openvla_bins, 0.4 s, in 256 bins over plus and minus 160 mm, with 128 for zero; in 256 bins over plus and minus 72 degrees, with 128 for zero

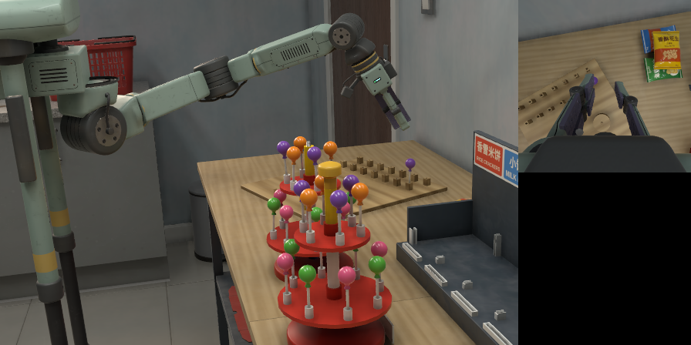R 333 -123 1601, 55 81 23, -2 28 -96, 34. Base. Camera 544, -6 -96 -28

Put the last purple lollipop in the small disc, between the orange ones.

147 161 161 128 129 129 73 128 128 128
